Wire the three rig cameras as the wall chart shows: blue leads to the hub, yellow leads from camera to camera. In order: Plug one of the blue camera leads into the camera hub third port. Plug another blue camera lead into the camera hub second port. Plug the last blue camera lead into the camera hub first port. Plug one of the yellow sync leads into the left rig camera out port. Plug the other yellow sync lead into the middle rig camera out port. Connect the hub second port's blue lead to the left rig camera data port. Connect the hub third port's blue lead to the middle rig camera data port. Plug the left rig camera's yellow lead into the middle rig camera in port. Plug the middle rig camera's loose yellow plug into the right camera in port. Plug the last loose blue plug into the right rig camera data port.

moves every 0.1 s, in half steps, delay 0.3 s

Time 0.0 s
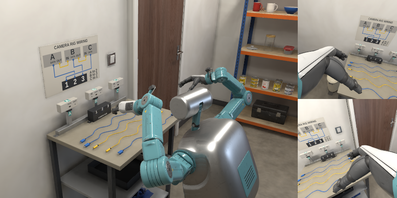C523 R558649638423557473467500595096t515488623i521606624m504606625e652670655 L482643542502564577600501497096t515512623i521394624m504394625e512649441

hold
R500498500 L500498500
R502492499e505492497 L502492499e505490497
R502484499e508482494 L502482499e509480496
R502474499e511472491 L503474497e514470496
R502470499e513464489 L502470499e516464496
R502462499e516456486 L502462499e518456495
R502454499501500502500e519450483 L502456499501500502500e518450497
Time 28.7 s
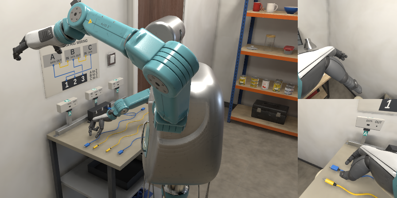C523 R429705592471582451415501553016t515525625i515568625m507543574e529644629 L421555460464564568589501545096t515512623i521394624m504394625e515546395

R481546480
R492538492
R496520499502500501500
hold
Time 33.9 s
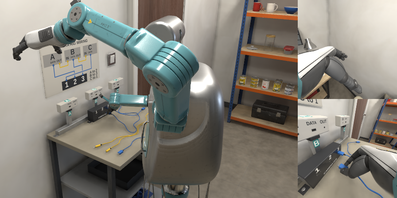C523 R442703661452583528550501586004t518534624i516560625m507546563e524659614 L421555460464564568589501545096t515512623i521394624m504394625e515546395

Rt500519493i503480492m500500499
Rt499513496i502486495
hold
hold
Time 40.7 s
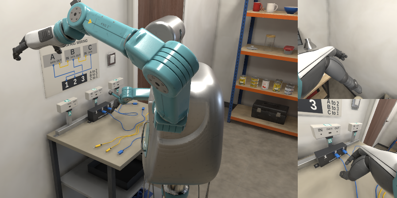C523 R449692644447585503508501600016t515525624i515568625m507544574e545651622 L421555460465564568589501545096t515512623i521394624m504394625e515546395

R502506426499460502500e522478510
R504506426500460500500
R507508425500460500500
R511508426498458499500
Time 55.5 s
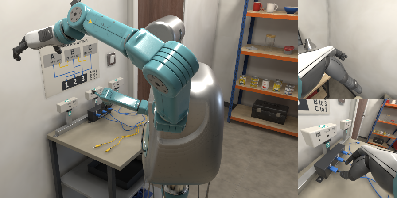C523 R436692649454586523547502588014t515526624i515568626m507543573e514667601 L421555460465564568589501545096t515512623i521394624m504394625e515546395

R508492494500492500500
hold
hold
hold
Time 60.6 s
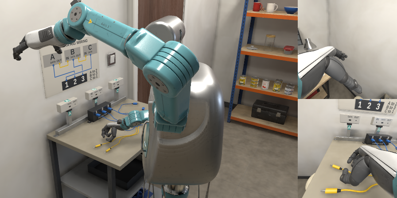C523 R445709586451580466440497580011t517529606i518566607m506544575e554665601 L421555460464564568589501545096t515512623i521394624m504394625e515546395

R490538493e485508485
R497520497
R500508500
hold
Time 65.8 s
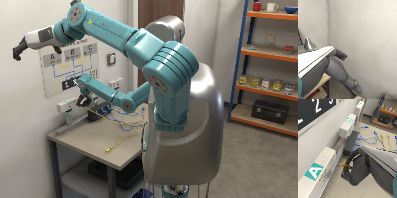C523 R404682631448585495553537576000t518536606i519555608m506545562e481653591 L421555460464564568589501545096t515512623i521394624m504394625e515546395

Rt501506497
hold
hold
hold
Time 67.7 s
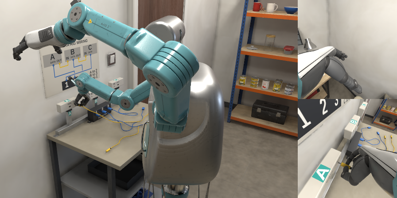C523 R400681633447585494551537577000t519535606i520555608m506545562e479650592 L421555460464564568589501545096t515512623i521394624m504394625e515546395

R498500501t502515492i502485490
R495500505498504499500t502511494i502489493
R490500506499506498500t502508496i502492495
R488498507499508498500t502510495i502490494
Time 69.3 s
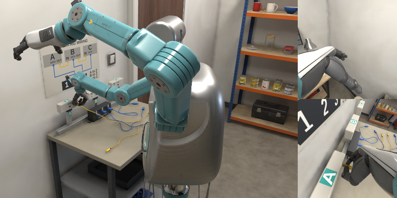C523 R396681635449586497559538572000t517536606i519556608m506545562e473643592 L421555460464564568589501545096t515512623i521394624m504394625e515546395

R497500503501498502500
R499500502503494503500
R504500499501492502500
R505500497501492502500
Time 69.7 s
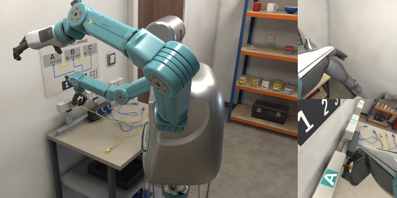C523 R396681635450586497560537571000t517536606i519556608m506545562e472642592 L421555460464564568589501545096t515512623i521394624m504394625e515546395

hold
R502498499500498500500
hold
hold
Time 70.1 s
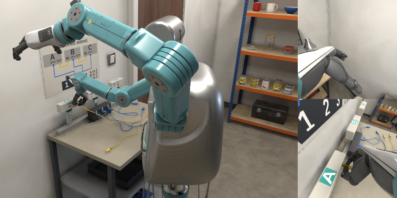C523 R397681635448585496555537575000t519536606i519555608m506545562e475645592 L421555460465564568589501545096t515512623i521394624m504394625e515546395

R499498502t502509496i502491495
R497500503t499500500i500499500
Rt500499500i500501500
Rt500498500i499502500
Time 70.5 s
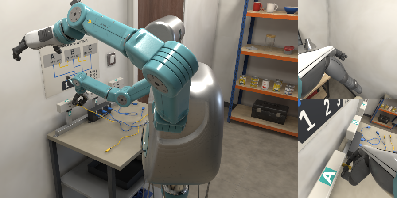C523 R397681635448585495555537575000t519536606i519555608m506545562e475645592 L421555460465564568589501545096t515512623i521394624m504394625e515546395

Rt501498500i500502500
R501500498t501497500i500503499
Rt500494501i499508499m500499504
R507498498t499496500i499506499m500498507
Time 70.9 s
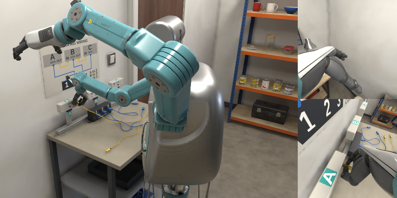C523 R396681635448585495555538575002t519534606i518557609m506545562e475645592 L421555460464564568589501545096t515512623i521394624m504394625e515546395

R518484497t499499500m500499509
R528468496500498500500
R540462491503486503500t499501500m500500504e540536513
R549468483507472506500t499499500i500501500
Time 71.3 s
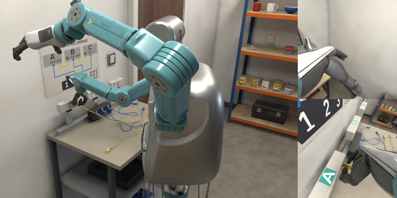C523 R397681635448585495555538575010t519529607i518564607m506543568e475645592 L421555460464564568589501545096t515512623i521394624m504394625e515546395

R553474475509464507500m500500502
R553480474509464507500
R552484469509464507500
R553490467509464507500
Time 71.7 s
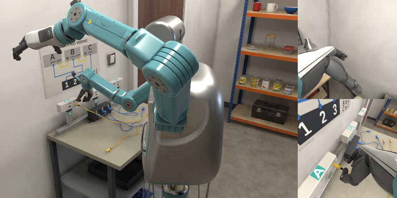C523 R406673632446584491543536582010t518529607i518565607m506543573e483653594 L421555460465564568589501545096t515512623i521394624m504394625e515546395

R551498467509464507500
R548506464509464507500
R544514461508462508500
R541522460508462508500e582524504
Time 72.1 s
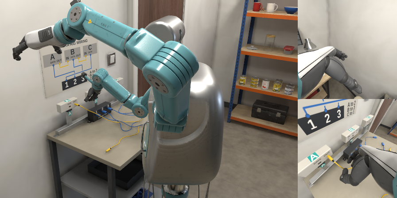C523 R417670625445582483519532593011t517529607i518565607m506543574e497662596 L421555460465564568589501545096t515512623i521394624m504394625e515546395

R536530460509464507500
R532536461509464507500
R527540462509464507500
R524544461510464509500
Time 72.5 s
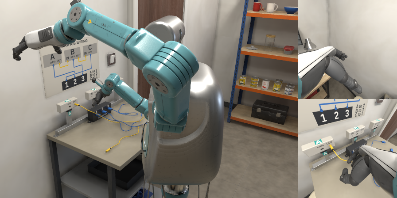C523 R426673617446580474492526596011t517529607i518565607m506543574e513668596 L421555460465564568589501545096t515512623i521394624m504394625e515546395

R521546462508464508500
R523546463508464508500
R525544463509464507500
R527542464509464507500
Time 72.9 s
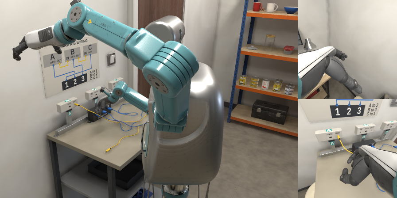C523 R432682608450579466466518592011t517529607i518565607m506543574e529671595 L421555460465564568589501545096t515512623i521394624m504394625e515546395

R529540464508464508500e561480519
R531540463508464508500e558476523
R533538464508464508500e553474525
R535536464510464507500e548470528
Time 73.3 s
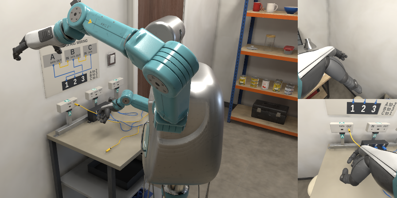C523 R437691600456580459442510581011t517529607i518565607m506543574e543669596 L421555460465564568589501545096t515512623i521394624m504394625e515546395

R539534465510464507500
R544534463509466507500
R554538457503478505500
R564540450
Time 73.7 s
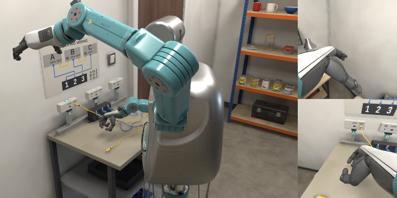C523 R445699593463580454423501564011t517529607i518565607m506543574e554664601 L421555460464564568589501545096t515512623i521394624m504394625e515546395

R556532456500498500500
R540522470
R519512485
hold
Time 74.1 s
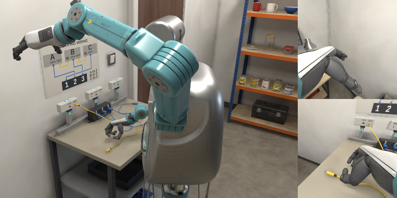C523 R457707583467581451415497553011t517529607i518565607m506543574e564659602 L421555460465564568589501545096t515512623i521394624m504394625e515546395

R500500500
hold
hold
hold
hold
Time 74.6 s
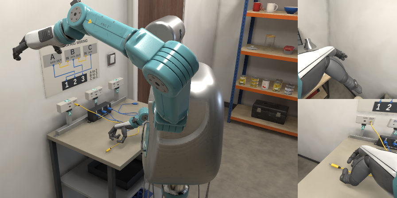C523 R460709580467581451415497553011t517529607i518565607m506543574e568659597 L421555460464564568589501545096t515512623i521394624m504394625e515546395

hold
R490504491
R481506480
R468512466499502502500
R463520461
R469536468500502500500
R481548480
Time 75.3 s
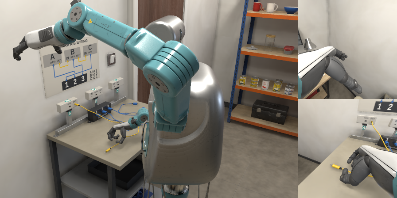C523 R458709579467581451415497553011t517529607i518565607m506543574e567661596 L421555460464564568589501545096t515512623i521394624m504394625e515546395

R490540491
R497522497
hold
hold
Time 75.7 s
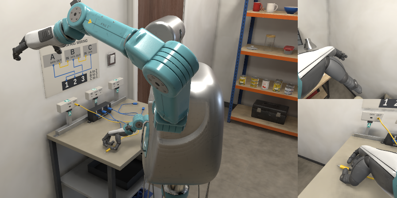C523 R452716572466581452416497554011t517529607i518565607m506543574e561667588 L421555460464564568589501545096t515512623i521394624m504394625e515546395

hold
Rt499499501m500501501
hold
Rt499498501
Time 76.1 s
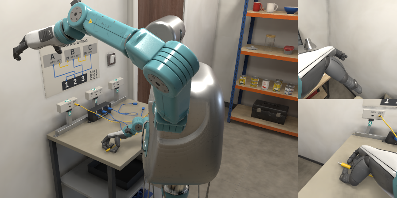C523 R451718572466580452416496554010t518529606i518565607m506543574e560667587 L421555460464564568589501545096t515512623i521394624m504394625e515546395

hold
hold
Rt499501501i500498500
Rt499504501i500495500
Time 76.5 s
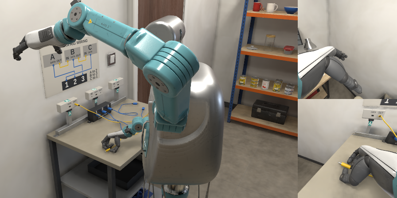C523 R451718572466580452416496554011t518529606i518565607m506544574e560667587 L421555460464564568589501545096t515512623i521394624m504394625e515546395

hold
Ri501495500
Rt499502500i500495500
Rt499502500i500495500
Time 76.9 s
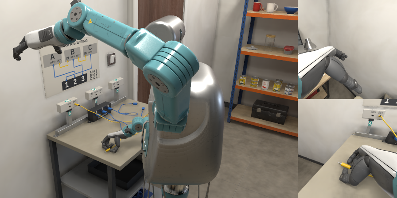C523 R451718572466580452416497554009t518530606i518564608m506544575e560667587 L421555460464564568589501545096t515512623i521394624m504394625e515546395

Rt499503500i500495500
Rt499503500i501495500
Rt499501499i500498498m500500499
Rt500506496i502493495m500500497
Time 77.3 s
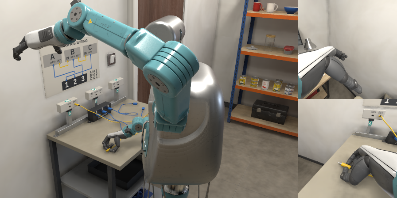C523 R451718572466580452416496554003t518533606i518558608m506544575e560667587 L421555460464564568589501545096t515512623i521394624m504394625e515546395

Rt501512494i503489492
Rt500512494i502489493m500500497
Rt501513494i503487493m500500497
Rm500500497
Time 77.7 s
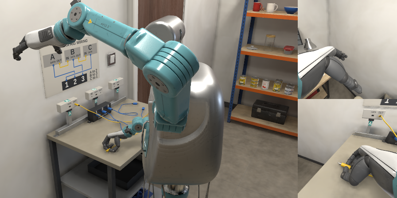C523 R451719572466581452416497554001t519534605i519555607m506544573e560668587 L421555460464564568589501545096t515512623i521394624m504394625e515546395

Rm500500497
Rm500500497
hold
Rm500500497
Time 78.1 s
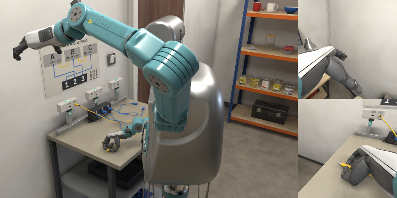C523 R451719572466580452416496554000t519535605i519555608m506544569e560668587 L421555460464564568589501545096t515512623i521394624m504394625e515546395

R494496507
R482482514m500500497
R466464532500502500500t501512494i503489493m500501498
R456452552500504500500t500508497i501493496m500501498
R454450566499512498500t500506498i501494497
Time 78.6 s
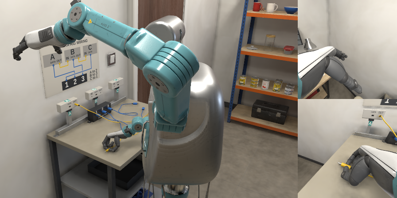C523 R451718572466581452416497554000t518535606i519555608m507544565e559668587 L421555460464564568589501545096t515512623i521394624m504394625e515546395

R461458570493524496500
R469466572491532493500
R475472572491536493500t501506497
R481472574491536493500e470510496
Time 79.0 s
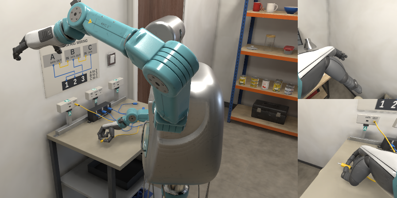C523 R442709584464581453419498559000t518535606i519555608m507545562e553668594 L421555460464564568589501545096t515512623i521394624m504394625e515546395

R485472577492536492500
R488470578492536492500
R493470577490536493500t501507497
R497470576490536493500t501506497
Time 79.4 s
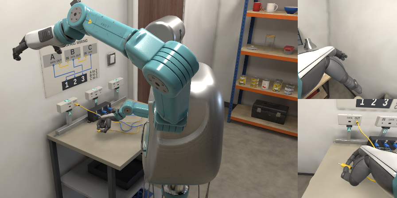C523 R437703599456579457437507577000t518535606i519555608m507545562e547670593 L421555460464564568589501545096t515512623i521394624m504394625e515546395

R502468575491536493500
R506468574492536492500t501507497
R508466575492536492500t500506497
R510466576492536492500
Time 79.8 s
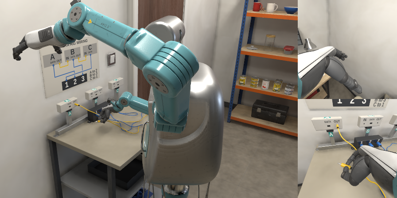C523 R435696615450579464459516590000t518535606i519555608m507545562e540671593 L421555460464564568589501545096t515512623i521394624m504394625e515546395

R512466576491536493500t501506497e464490525
R512466574491536493500e463486529
R510466574492536492500
R510466576492536492500
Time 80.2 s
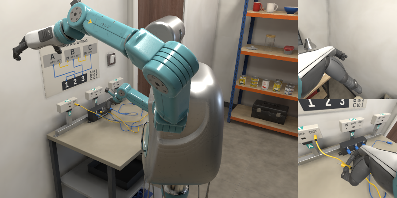C523 R437689631446580472485524596000t518535606i519555608m507545562e532671596 L421555460464564568589501545096t515512623i521394624m504394625e515546395

R510468576492536492500t500507497i501494496
R510470576490536491500t500506497
R507474577490536493500t501506497
R502482580491536493500
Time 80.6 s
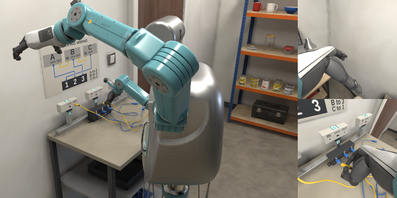C523 R439682648444581481511530595000t518535606i519555608m507545562e524668602 L421555460464564568589501545096t515512623i521394624m504394625e515546395

R498494580492534492500t501507497
R488506580494532492500t501508496i502493496e450456536
R476518578493528494500t501510495i502491495
R470520562497520497500t501511494i502490494
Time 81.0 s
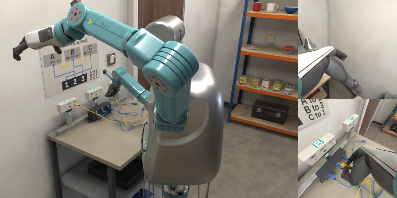C523 R440678664445583489536536586000t518535606i519555608m507545562e513662608 L421555460464564568589501545096t515512623i521394624m504394625e515546395

R475512537t501513493i501489492
R483504516t502514493i502487492
Rt501512494i501489493
Rt502508496i501493496
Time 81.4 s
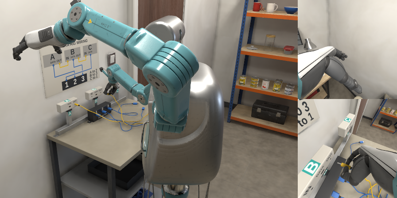C523 R436681679447584494552538577000t518535606i520555608m507545562e502652615 L421555460464564568589501545096t515512623i521394624m504394625e515546395

Rt501506497i501495497
hold
hold
hold
